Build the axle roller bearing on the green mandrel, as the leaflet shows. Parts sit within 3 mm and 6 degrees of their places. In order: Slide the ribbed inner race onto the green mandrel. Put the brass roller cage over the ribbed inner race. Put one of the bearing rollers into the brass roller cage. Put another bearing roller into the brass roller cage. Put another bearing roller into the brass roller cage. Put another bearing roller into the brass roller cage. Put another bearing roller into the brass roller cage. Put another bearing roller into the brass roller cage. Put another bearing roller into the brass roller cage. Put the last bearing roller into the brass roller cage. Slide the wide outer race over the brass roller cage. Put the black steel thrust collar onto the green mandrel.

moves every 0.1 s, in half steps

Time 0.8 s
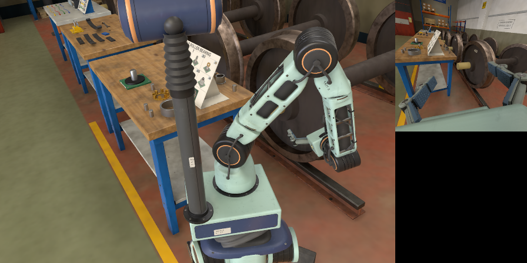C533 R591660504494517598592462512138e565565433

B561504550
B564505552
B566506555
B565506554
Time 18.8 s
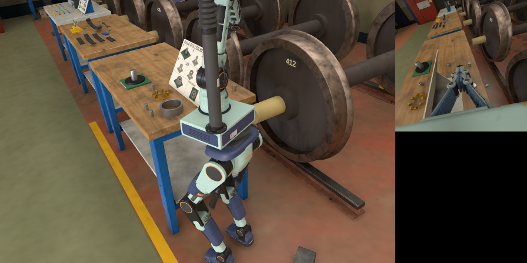C533 R514644726458550575587500549000e525556605

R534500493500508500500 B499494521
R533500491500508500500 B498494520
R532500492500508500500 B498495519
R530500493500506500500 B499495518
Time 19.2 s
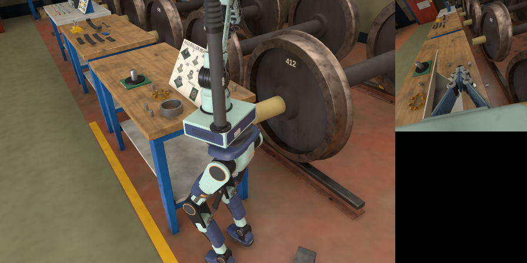C533 R515644726457550575587500549000e526555605

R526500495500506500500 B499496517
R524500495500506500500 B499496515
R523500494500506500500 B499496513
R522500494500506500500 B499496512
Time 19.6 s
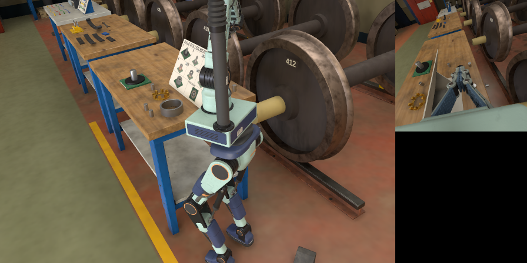C533 R514644726457550575587500549000e526555606

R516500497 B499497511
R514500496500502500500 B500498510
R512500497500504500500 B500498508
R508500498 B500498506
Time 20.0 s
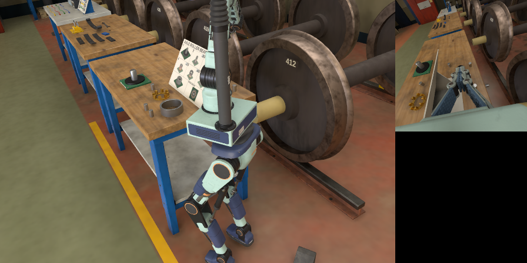C533 R514644726457550575587500549000e525555606

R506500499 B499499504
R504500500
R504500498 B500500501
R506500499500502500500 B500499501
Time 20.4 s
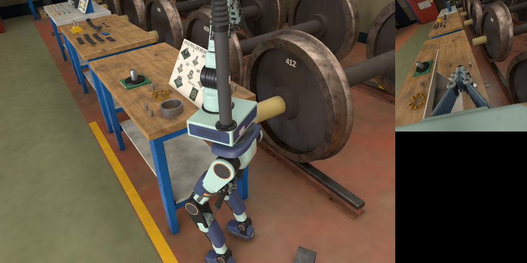C533 R514644726457550575587500550000e526555606

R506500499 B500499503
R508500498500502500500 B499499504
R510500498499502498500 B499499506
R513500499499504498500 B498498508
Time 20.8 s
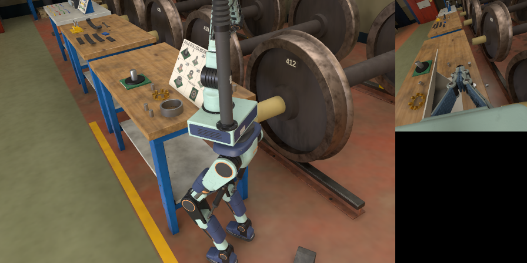C533 R515644726458550575587500549000e526555606

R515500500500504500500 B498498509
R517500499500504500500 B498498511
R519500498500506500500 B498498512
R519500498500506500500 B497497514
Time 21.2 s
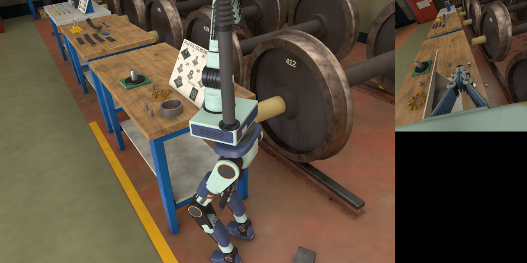C533 R514644726458550575587500549000e526554606

R523500498500506500500e508500494 B497496515
R526500499500506500500 B497496516
R528502498500508500500 B497496518
R527500496500508500500 B496496519
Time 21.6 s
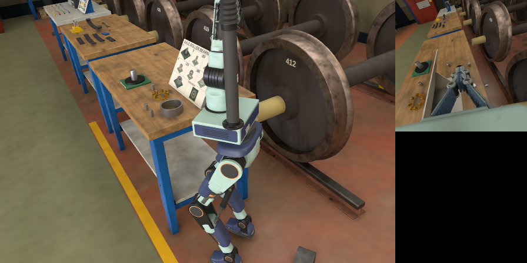C533 R515644726458550575587500549000e528554606

R529500496500508500500 B496496520
R531500497500508500500 B496496521
R534500498500508500500 B496496521
R536500497500510500500 B496495522
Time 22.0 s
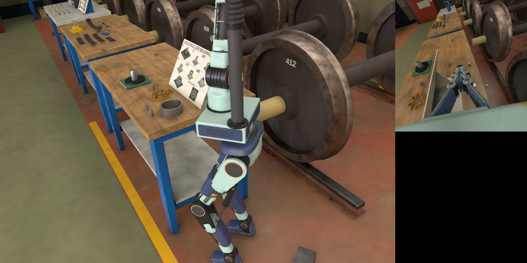C533 R514644726458550575587500549000e528554606

R536500497500510500500 B496495523
R534500498500508500500 B495495523
R536500497500510500500 B495495524
R538500496500510500500 B496495524
